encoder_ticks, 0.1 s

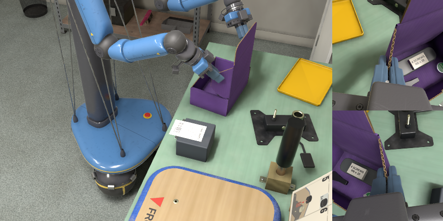R joints -2 11 108 26 -81 -33, 602 -104 190, 55 45 -70, 64 -77 0, 6. L joints 4 6 115 24 -81 -29, 581 164 190, 62 -35 -70, -50 -87 0, 7. Torso joints 651. Base. Camera 1060 -1123 1049, -41 61 -68, 83 56 0
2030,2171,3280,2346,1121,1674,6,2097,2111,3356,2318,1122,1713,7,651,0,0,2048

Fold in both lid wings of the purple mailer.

1982,2142,3317,2244,1163,1806,0,2041,2087,3385,2213,1161,1845,0,651,0,0,2048
